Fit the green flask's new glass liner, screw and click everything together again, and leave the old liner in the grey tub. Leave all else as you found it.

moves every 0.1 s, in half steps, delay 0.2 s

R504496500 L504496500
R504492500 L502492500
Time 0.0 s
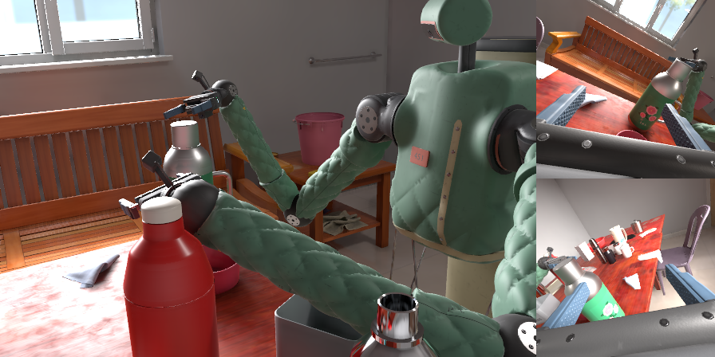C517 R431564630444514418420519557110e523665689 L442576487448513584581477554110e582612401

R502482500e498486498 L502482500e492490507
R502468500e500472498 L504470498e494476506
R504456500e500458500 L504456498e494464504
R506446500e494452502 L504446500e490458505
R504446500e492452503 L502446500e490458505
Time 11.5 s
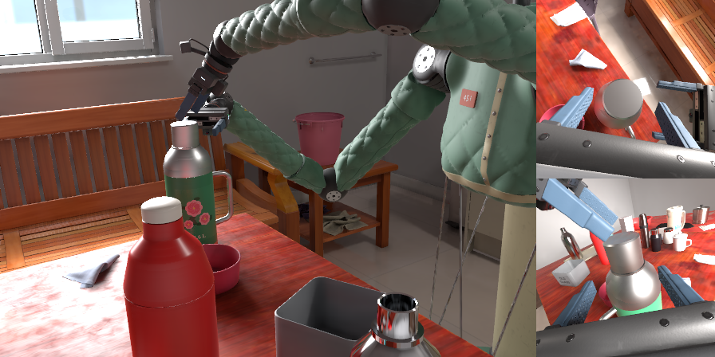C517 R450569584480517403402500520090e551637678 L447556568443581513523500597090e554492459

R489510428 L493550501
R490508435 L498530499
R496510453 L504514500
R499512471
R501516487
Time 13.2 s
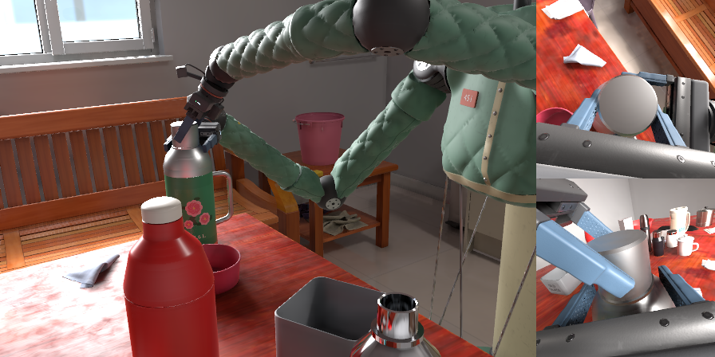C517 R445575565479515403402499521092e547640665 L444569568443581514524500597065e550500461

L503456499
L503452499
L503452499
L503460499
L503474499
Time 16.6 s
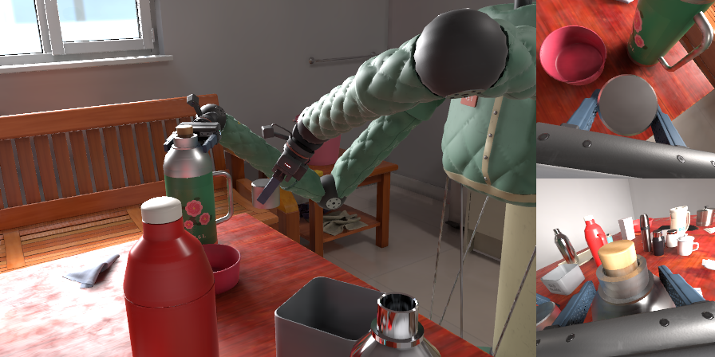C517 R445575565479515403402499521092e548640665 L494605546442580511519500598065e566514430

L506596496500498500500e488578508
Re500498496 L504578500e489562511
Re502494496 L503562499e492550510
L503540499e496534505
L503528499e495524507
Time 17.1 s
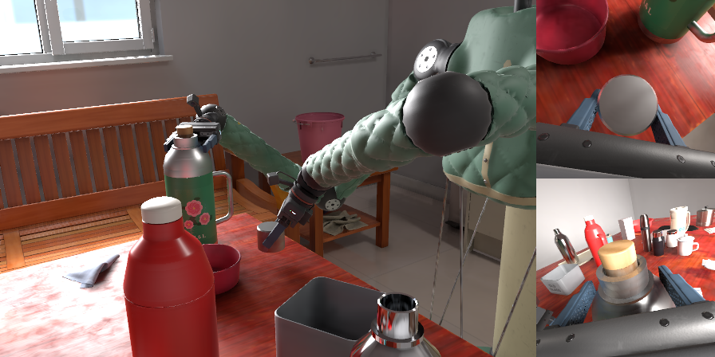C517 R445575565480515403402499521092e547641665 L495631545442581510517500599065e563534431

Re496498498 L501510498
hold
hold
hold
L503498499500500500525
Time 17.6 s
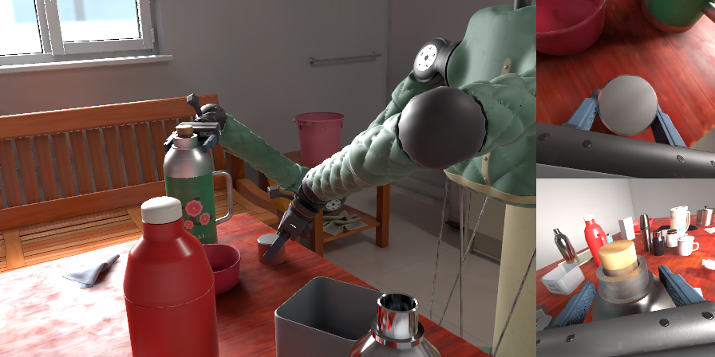C517 R445575565479515403402499521092e548640664 L495638545442581510517500599065e562538432

hold
hold
hold
L502494501
L504478500
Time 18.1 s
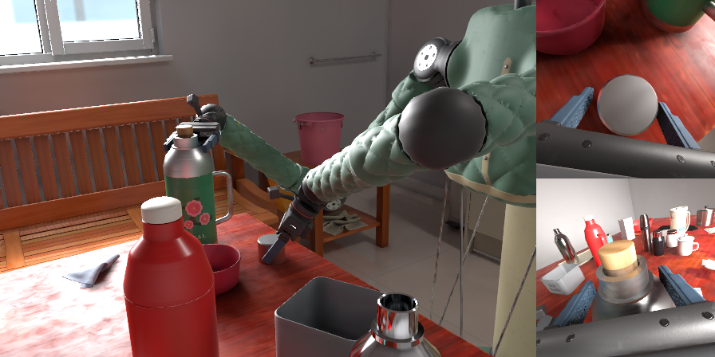C517 R445575565479515403402499521092e547640664 L496638545442581510517500599090e562538432

L510458498
L512432496e509458489
L512412498e510444491
Re497498501 L501400503e509432495
L491394505500502500472e506428500
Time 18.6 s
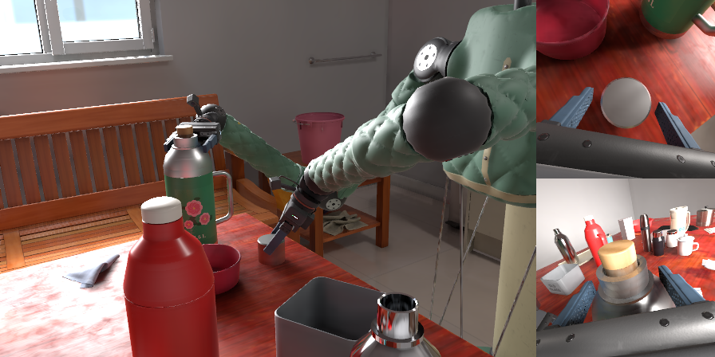C517 R445575565479515403402499521092e547640664 L497630544442581510517500599090e564533430

L479390509e504424506
L476400512500502500500e504434512
L465400516e499440517
L455400520500502500500e497440523
L451410523e490452528
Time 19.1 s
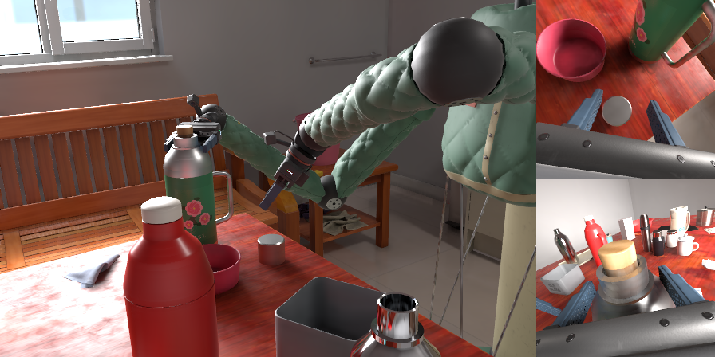C517 R445575565479515403402499521092e547640664 L494603546442580511518500598062e566513430

L444412525502502501500e489456532
L439414527501502503500e485462535
L436418530499502502500e481470540
L433424531500502500500e476478546
L429426531500502500500e476480546
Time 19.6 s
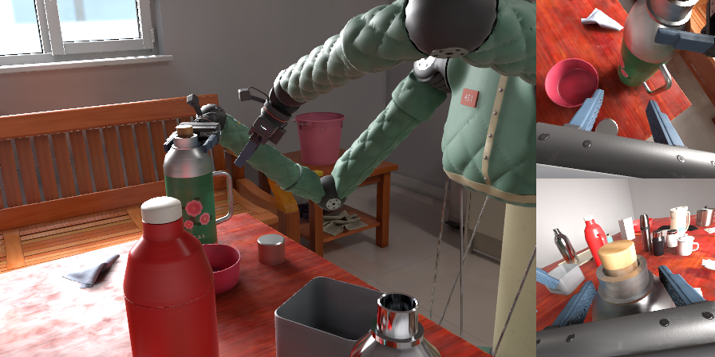C517 R445575565479515403402499521092e548640664 L479579553441580512520500598062e564498438

L429432531e473488549
L426436532501502503500e471492553
L423444533501504503500
L428454533
L446470525
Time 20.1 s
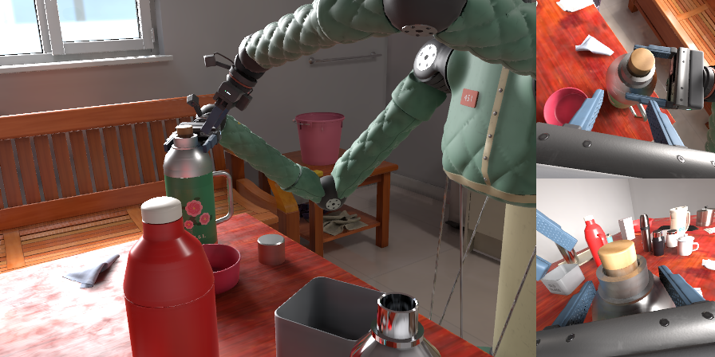C517 R445575565479515403402499521092e547640664 L460561562442580513521500598062e559492450

L465480516
L482488506
hold
hold
hold
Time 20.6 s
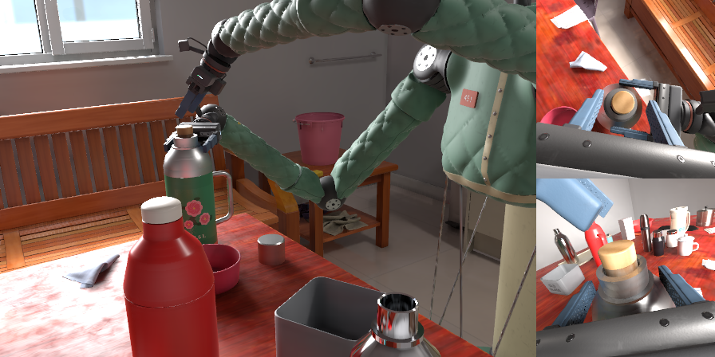C517 R445575565479515403402499521092e547640664 L446554568442580514523500597062e554492460

L500510500
L496524500
L491536501
L491538501
L496532500
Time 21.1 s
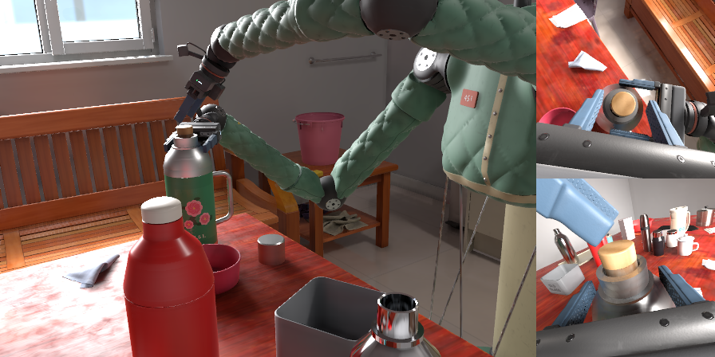C517 R445575565479515403402499521092e547640664 L445557568441580514523500597062e553493460

L500522500e489518511
L501510498
hold
hold
L503496499500500500460
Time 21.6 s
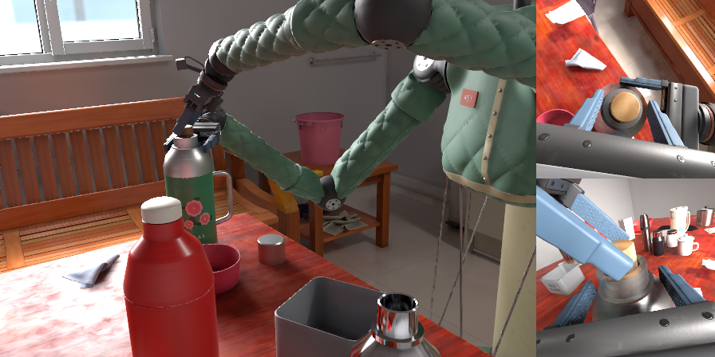C517 R445575565479515403402499521092e547640664 L444564568441580514523500597062e551497461

L503496499500500500460
L503496499500500500460
L503496499500500500461
hold
L503490499
L505484498
L505478498
L505474498
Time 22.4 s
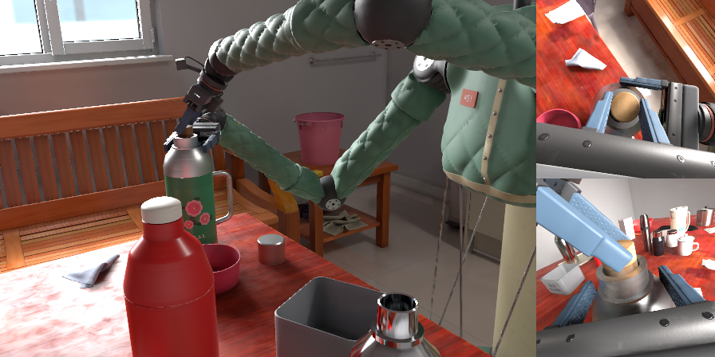C517 R445575565479515403402499521092e547640664 L444564568442580514523500597038e551497461

L505470498
L507470499
hold
hold
hold
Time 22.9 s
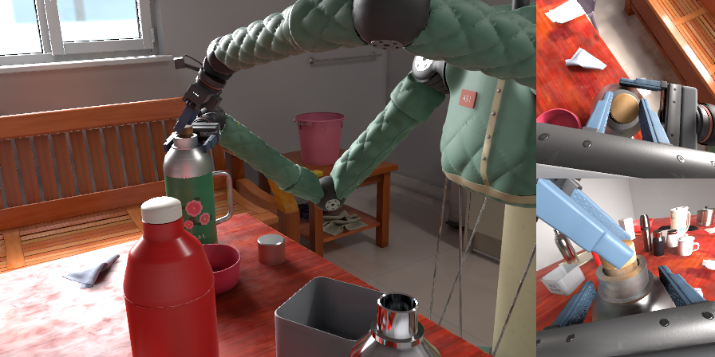C517 R445575565480515403402499520092e547640664 L443563568442581514523500597037e551497461

R503516499505500498500
hold
hold
L508486497501494503513
L508494497501490503500
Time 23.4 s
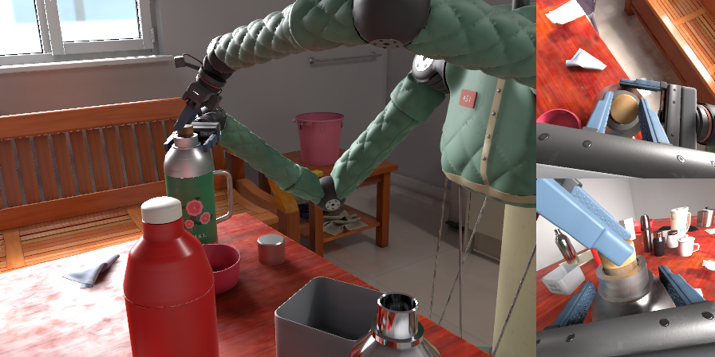C517 R445575565480514403402499520092e548641665 L443563568442580514523500597037e551496461

L506502496499486502500
L505516498498486499500
L501520498
hold
hold
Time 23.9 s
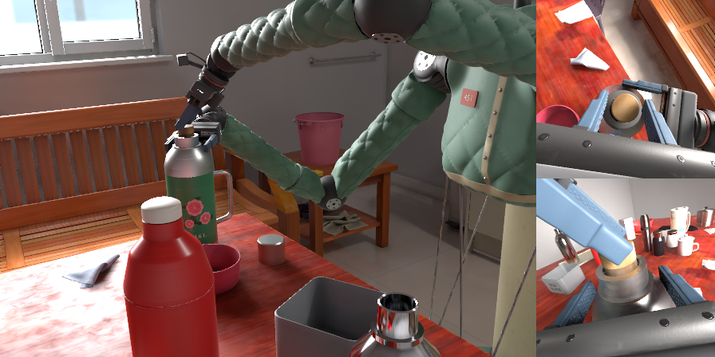C517 R446575566480515403402499520092e548640665 L444562568440580509515500599050e551495463

L503500497500500500460
L503498499500500500460
L503498499500500500460
L502498496500500500461
L502496496
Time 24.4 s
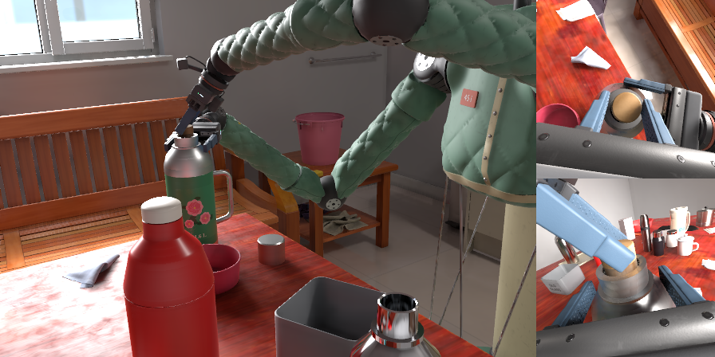C517 R445575566480515403402499521092e548640665 L444564568440580508514500599039e551496464

L502492496
L503484497
L503480497
L505476498
R503514497 L505472498
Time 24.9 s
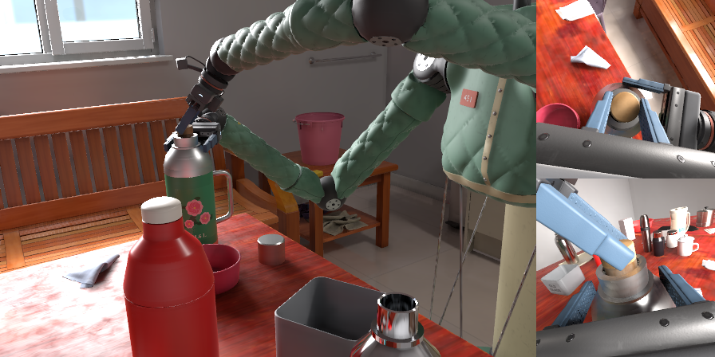C517 R445575565480514403402499521092e547641664 L444564568441580508514500599038e551496464

L507470499
L507470499
hold
hold
hold
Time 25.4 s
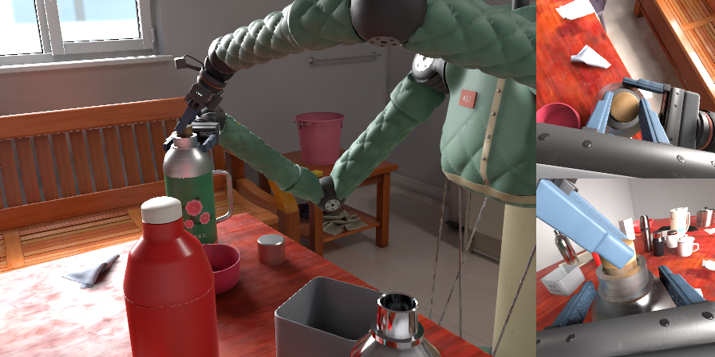C517 R445575565480514403402500521092e547641664 L443563568442581508513500599037e551496463

hold
L507482499501504503513
L504488500501510503500
L506494500501516503500e498514495
L505518498500518500500
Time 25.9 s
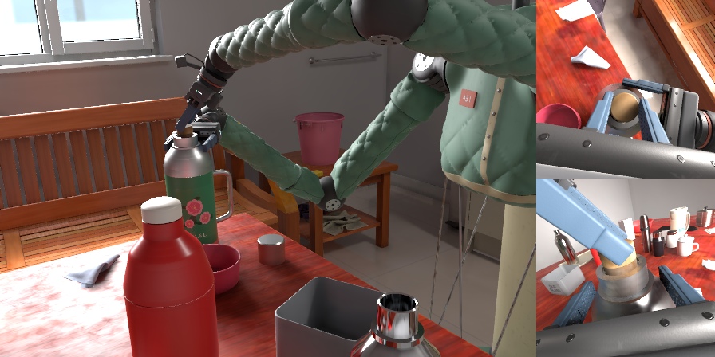C517 R445575565479514403402500521092e548641664 L443562568441580509515500599043e551495463

L499522497500516500500
L498516499500510500500
hold
L503500499500502500500
L503498497500502500460
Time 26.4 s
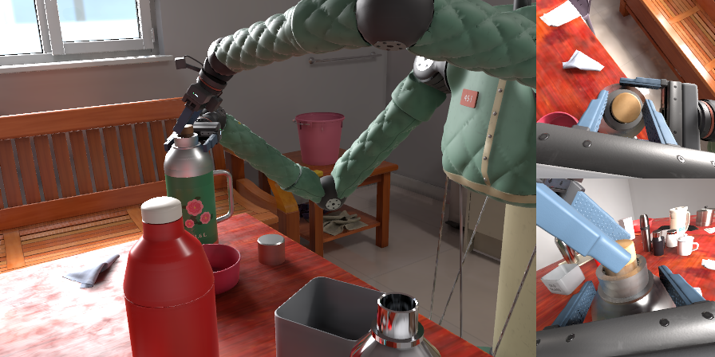C517 R445575566479515403402499521092e548640665 L444564569442580517527500596050e551497460

L503498497500500500460
L503498499500500500460
L502498496500500500490
L502498496500500500490
L502492496500500500490
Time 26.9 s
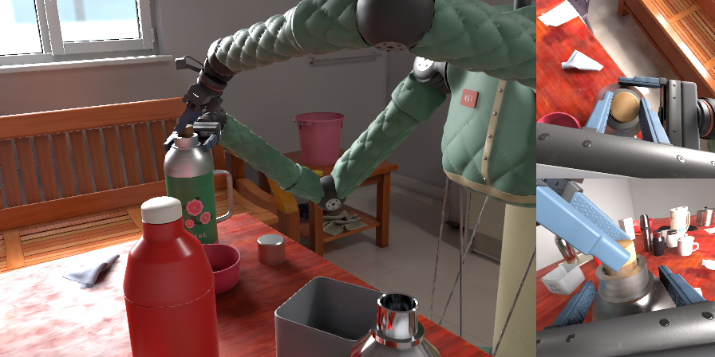C517 R445575566480515403402499521092e547640665 L444564569442580517528500596038e552498460

L503486497
L503482497
L505476498
L505474498
L507470499
L508470497498498504500
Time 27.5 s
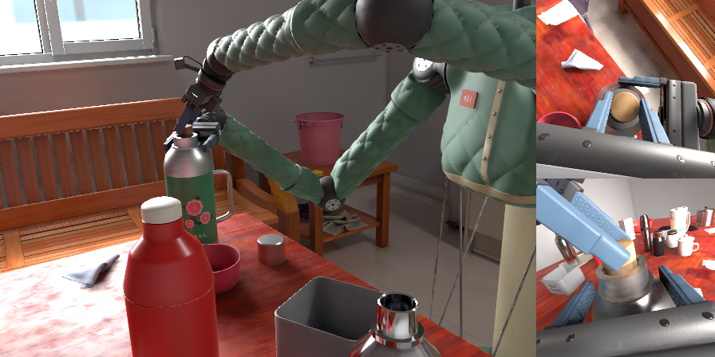C517 R445575565480514403402500520092e547641664 L444564568443581517529499596038e552498460

hold
L507474499
hold
hold
L505482498501494503513
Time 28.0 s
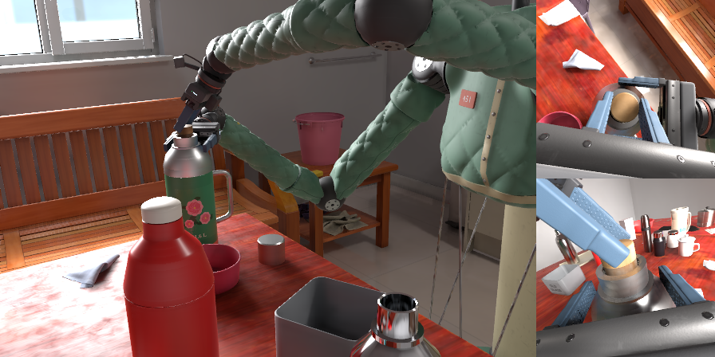C517 R445575565480514403402499520092e547641664 L444563568443581517528500596037e552497460

L506486496501486503500
L504492495501480503500
L504502495501474503500
L503524497500478500500
L499518497500484500500
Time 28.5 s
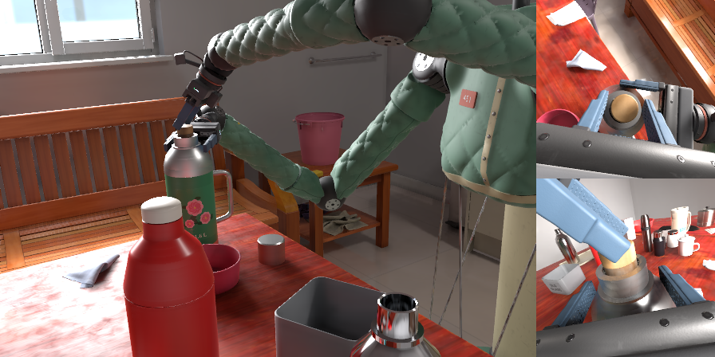C517 R445575566480515403402499520092e548640665 L444560568441580513521500598050e552495462

hold
hold
hold
L503500499500500500460
L503500499500500500460
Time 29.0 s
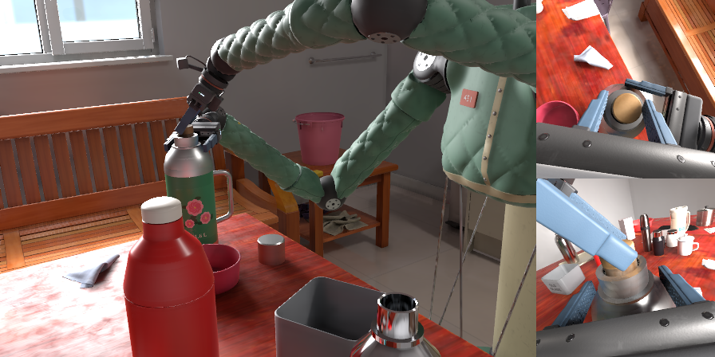C517 R445575566480515403402499520092e547640665 L443564568440580505508500600050e550495465

L503498499500500500460
L502498496498500499490
L502496496498500499490
L504488495500500500490
L504484495
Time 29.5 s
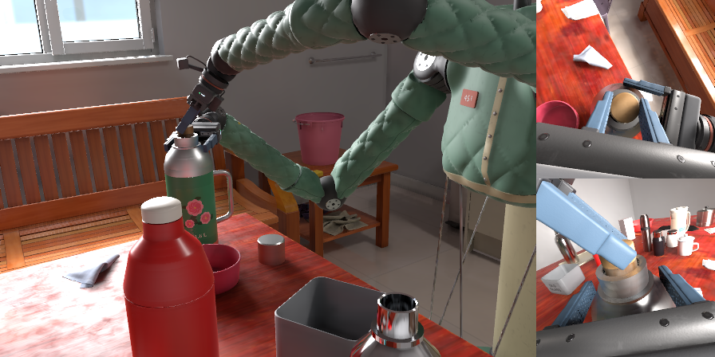C517 R445575565480515403402499520092e547640664 L444564568440580505509500600037e550495465

L506480496
L505476498
L507472499
L507470499
hold
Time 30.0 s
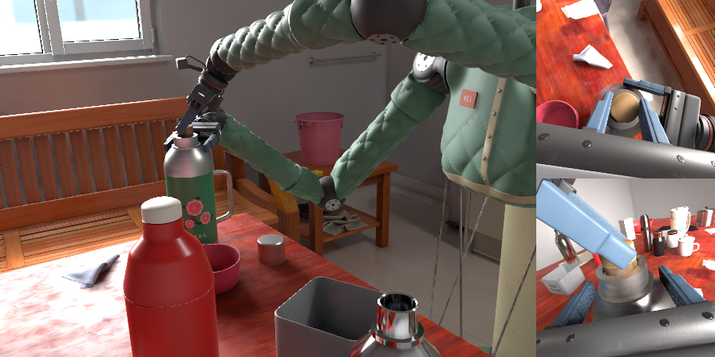C517 R445575565480514403402499520092e547641664 L443564568441580506509499600037e551495465

L507470499
hold
hold
L507486499499506502513
L504496500499512502500
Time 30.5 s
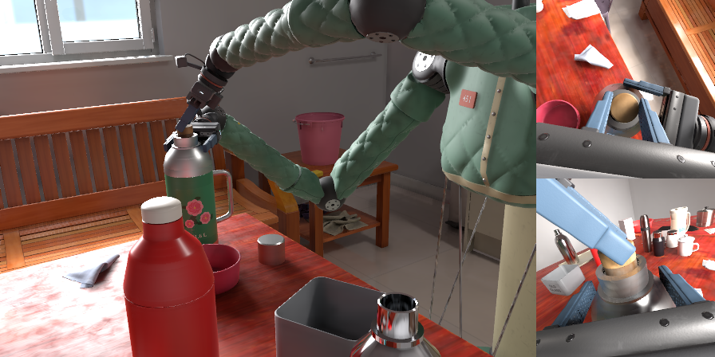C517 R445575565480514403402499521092e547641664 L443563568441581505508500600037e551494465

L504506500499514502500e495518496
L501522498500512500500
L501516498500508500500
hold
hold
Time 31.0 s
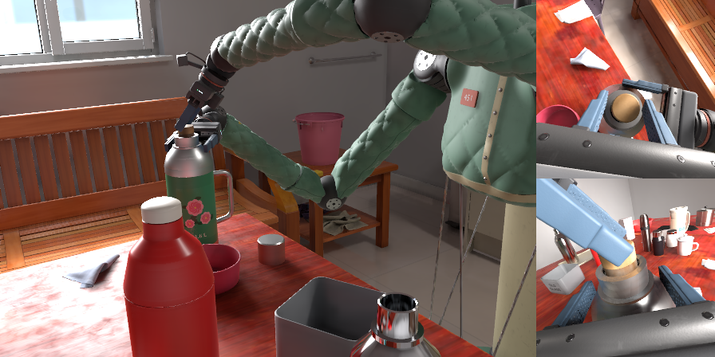C517 R446575566479515403402499521092e548640665 L444563568441580510517500599050e551495463

L503498499500500500460
L503498499500500500460
L503498499500500500460
L501498498500500500460
L502498496500500500490
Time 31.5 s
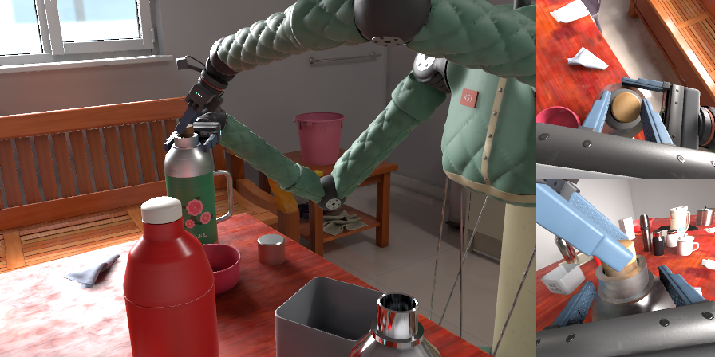C517 R445575566480515403402499521092e548640665 L444564569441580511519500598038e551496462

L502492496500498500490
L502486494500498500490
L503482497
L503476497499500502500
R503514497 L505474498
L505470498
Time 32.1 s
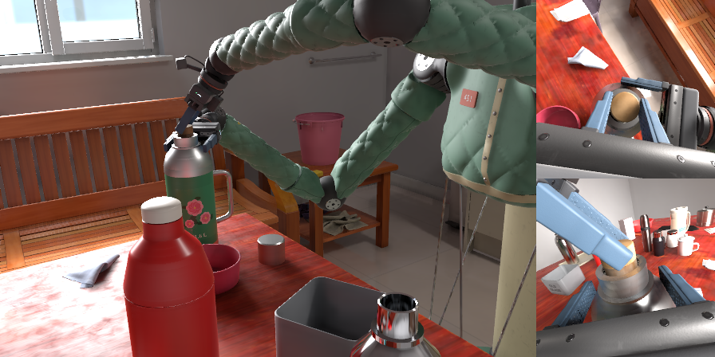C517 R445575565480514403402500520092e547640664 L444564568442580511518500598038e551496462

hold
L507474499
hold
hold
L509480499501504503513
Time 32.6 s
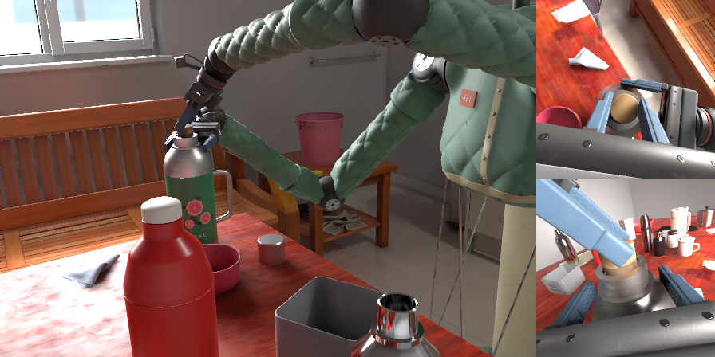C517 R445575565480514403402499520092e547640664 L443563568442580511518500598037e551495463

L507484499501510503500
L507492499499516502500
L507498499500518500500
L503520499500516500500
L498518499500512500500
L501510498
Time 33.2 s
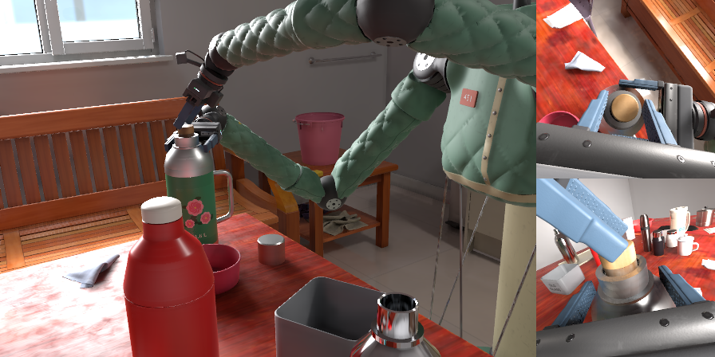C517 R446575566479515403402499521092e548640665 L444561569442580516528500596050e552497460

hold
hold
L503498499500500500460
L503498499500500500460
L503498499500500500460
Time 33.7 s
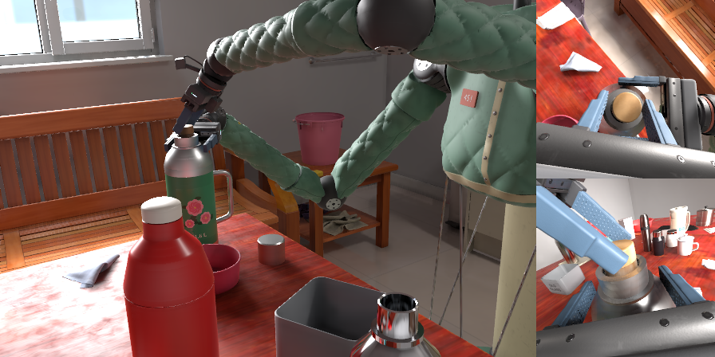C517 R445575566480515403402499521092e548640665 L444564569443580519533501594050e552499459

L500500496500500500490
L502498496500500500490
L502492496500500500490
L502486496
L502482496
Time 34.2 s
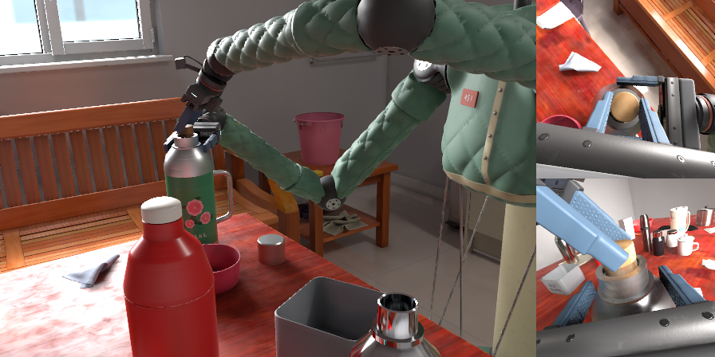C517 R445575565480515403402499521092e547640664 L444564569443580520533500594037e552499459

L503478497
L506474496
L506470496
hold
hold
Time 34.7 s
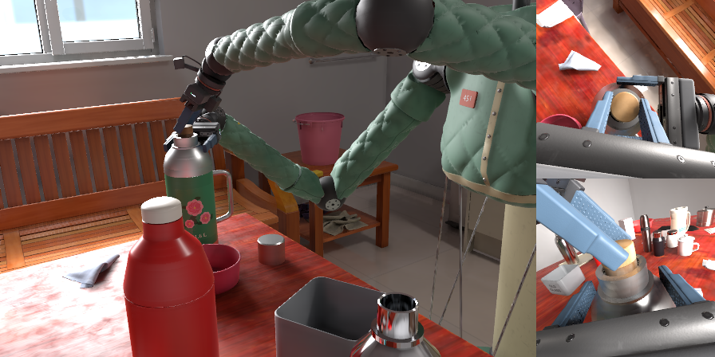C517 R445575565480514403402500520092e547640664 L444564568445581520533499594037e552499459

hold
hold
hold
L505486498501494503513
L503490497501486503500e494492519
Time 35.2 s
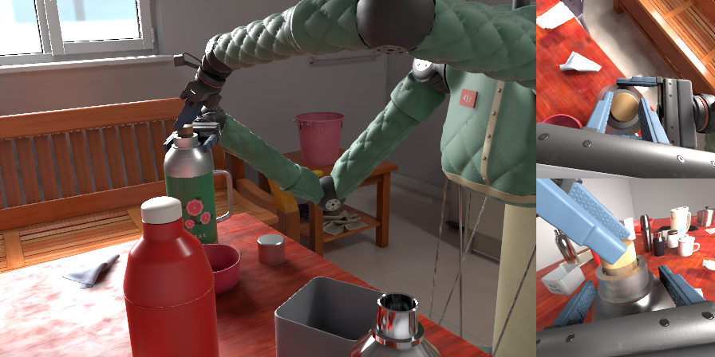C517 R445575565480514403402499520092e547640664 L444562568444580520533500594037e552498458

L503496497499480502500e491490527
L501514498498474499500
L500518496500472500500
L500516496500474500500
L502510496500480500500
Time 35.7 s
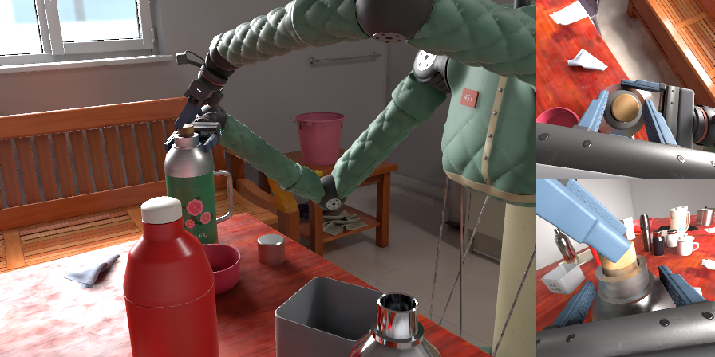C517 R445575566480515403402499521092e548640665 L444562568441580510517500598050e552495462

L502504496500486500500
L503500497500492500500
hold
hold
L503498499500500500460
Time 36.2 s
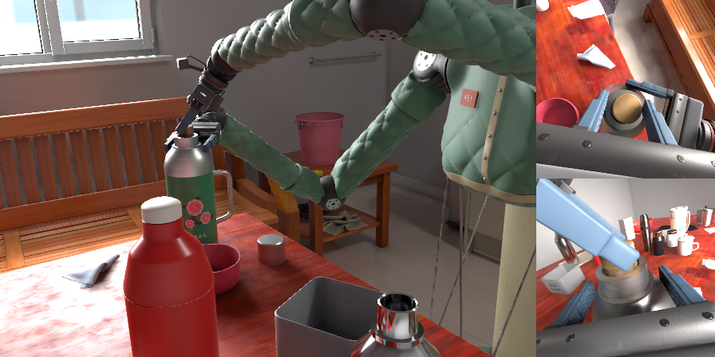C517 R445575566480515403402499521092e547640665 L444564568440580502503500600050e550494466

L503498499500500500460
L503498499500500500460
L503496499500500500460
L502496496500500500490
L502496496500500500490
L502496496500500500490
L504490495
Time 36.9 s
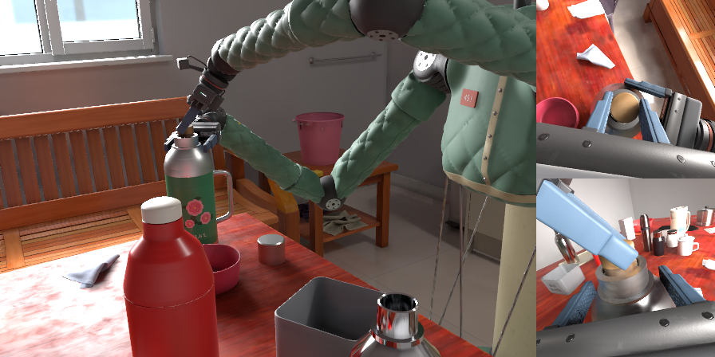C517 R445575565480515403402499521092e547640664 L444564568440580502504500600038e550494467

L504484495
L503480497
L505476498
L507472499
L507468499
hold
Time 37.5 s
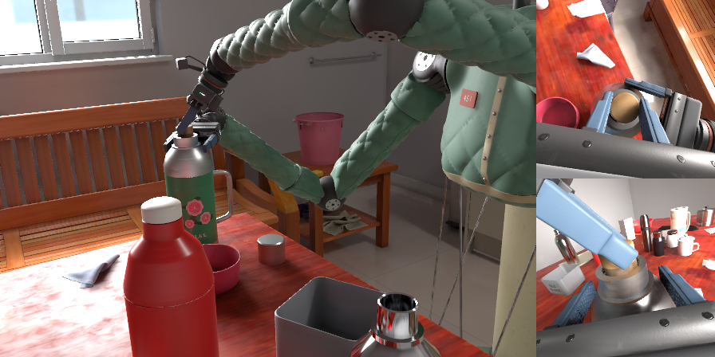C517 R445575565480514403402500520092e547640664 L443564568441581502503499600038e550494466

L507472499498500504500
hold
hold
L507482499499506502513
L507486499499514502500
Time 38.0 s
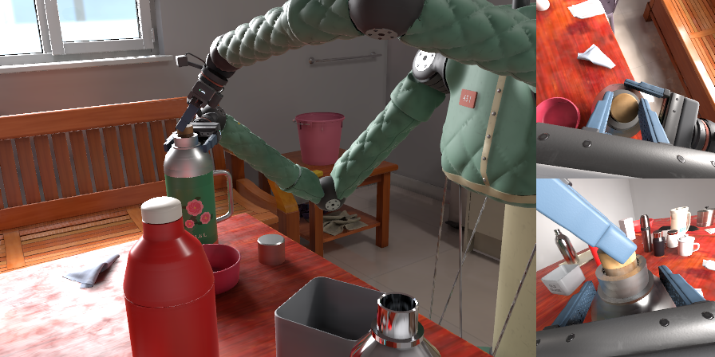C517 R445575565480514403402499520092e547640664 L443562568441581502504500600037e550493466

L506492500501524503500
L504506500499530502500e500528480
L501520498500532500500
L499518502500530500500
L500512500500524500500
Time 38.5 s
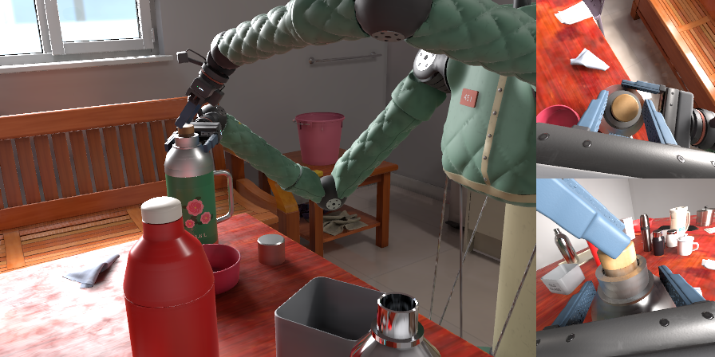C517 R446575566479515403402499521092e548640665 L444561568441580511519500598050e552495462

L502504501500516500500
L504502500500510500500
L504500500
hold
L503496499500500500460
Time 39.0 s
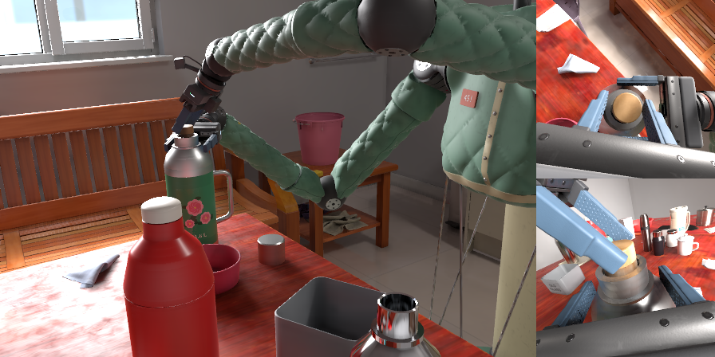C517 R445575566480515403402500521092e548640665 L444564569444580522538501593050e552500458

L503496499500500500460
L501496498502498501460
L500498496500498500461
L500496496
L502492496
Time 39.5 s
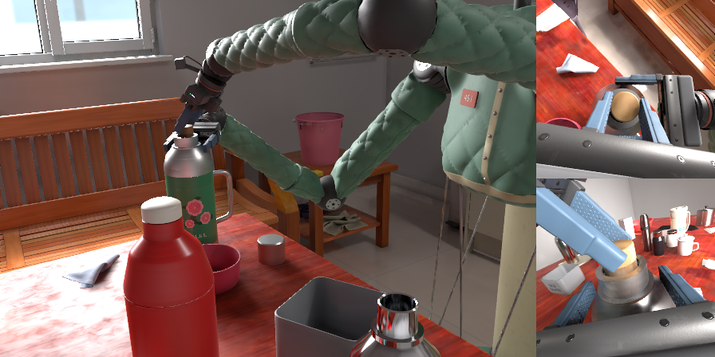C517 R445575565480515403402500521092e547640664 L444564569444580523538500593037e552500458

L502486496
L504480495
L504476495
L503472497
L505470498
L505468498
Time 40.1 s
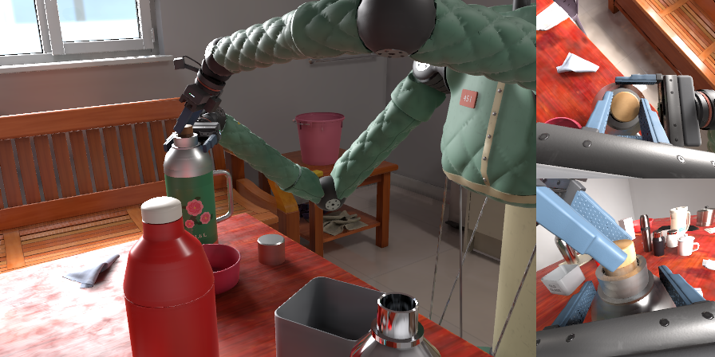C517 R445575565480514403402500521092e547640664 L444564569445580522538500593037e552500458

hold
hold
hold
L505478498500496504513
L503486497500490504500
